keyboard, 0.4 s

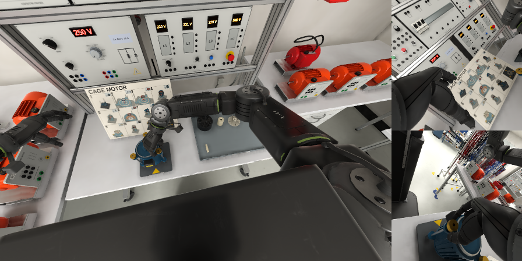R -165 539 211, 0 100 0, -62 0 -79, 17, tips 9 18 105, 17 57 106, 6 38 59, -8 35 52, -18 34 47. L -449 384 224, 10 91 41, -20 42 -88, 81, tips 13 10 103, 18 -89 104, 3 -90 105, -11 -90 102, -24 -88 86. Base. Camera 721, 0 87 50, 100 0 0

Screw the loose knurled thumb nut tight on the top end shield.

R> x17 thumb 2 13 -1 index 0 -12 -2
